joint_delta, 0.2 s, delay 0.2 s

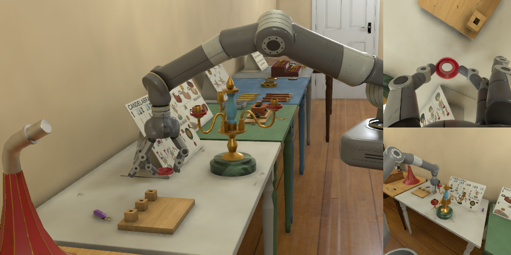R joints -46 58 -39 69 14 77 -60, 682 291 885, 0 0 -100, 71 70 0, 50, tips 0 -38 176, 30 108 170, 0 36 178, -30 95 176. Torso joints 735. Base. Camera -277 1436 1374, 58 -78 -24, -81 -58 -5

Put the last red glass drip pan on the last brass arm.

R500499501502499499501485t500511498i500500500m500484497r500500500 T541
